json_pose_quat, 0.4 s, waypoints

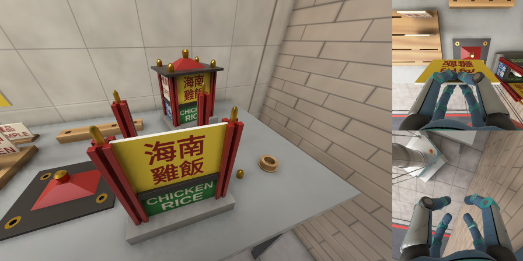R 272 -399 323, 0 0 -100, 8 -100 0, 37, tips 0 -25 123, 25 0 124, 0 25 123, -25 0 123. L 247 454 305, 0 -1 -100, 98 -21 0, 5, tips 0 9 123, 9 0 123, 0 -10 123, -10 0 123. Base. Head 15 35. Camera 161 23 308, 79 21 -57, 26 -97 0
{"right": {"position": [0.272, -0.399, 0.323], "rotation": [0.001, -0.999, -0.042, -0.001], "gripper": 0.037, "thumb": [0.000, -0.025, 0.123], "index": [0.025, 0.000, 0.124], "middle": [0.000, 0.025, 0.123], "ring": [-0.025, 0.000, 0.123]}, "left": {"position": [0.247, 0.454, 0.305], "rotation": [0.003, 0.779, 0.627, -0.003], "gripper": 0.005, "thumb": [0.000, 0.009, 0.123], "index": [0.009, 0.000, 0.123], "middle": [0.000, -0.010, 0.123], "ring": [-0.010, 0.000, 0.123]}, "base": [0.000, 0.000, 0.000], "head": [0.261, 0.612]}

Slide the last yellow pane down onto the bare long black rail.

{"right": {"thumb": [0.000, -0.026, 0.123], "index": [0.026, 0.000, 0.123]}, "left": {"position": [0.282, 0.322, 0.356], "rotation": [0.000, 0.779, 0.627, -0.004], "gripper": 0.000, "thumb": [0.000, 0.001, 0.118], "index": [-0.003, 0.000, 0.116], "middle": [0.000, 0.004, 0.115], "ring": [0.002, 0.000, 0.116]}, "head": [0.260, 0.612]}
